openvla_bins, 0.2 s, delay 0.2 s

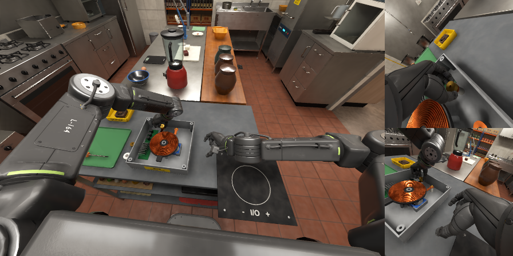R 60 80 534, -43 57 69, -6 -79 61, 40, tips 12 3 105, 13 75 105, 5 36 62, -8 34 56, -17 33 50. L -170 -12 723, 0 62 78, 97 20 -16, 20, tips 13 -22 104, 20 -55 105, 5 -55 105, -8 -34 55, -18 -33 50. Base. Head 6 51. Camera 621, 0 -62 -78

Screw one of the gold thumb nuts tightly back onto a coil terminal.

128 128 128 128 128 128 126 128 128 128 128 128 128 128 128 128 128 128 128 128 128 128 128 128 128 128 148 154 12 128 127 128 128 129 128 128 129 128 128 128 127 129 128 127 128 128 128 128 128
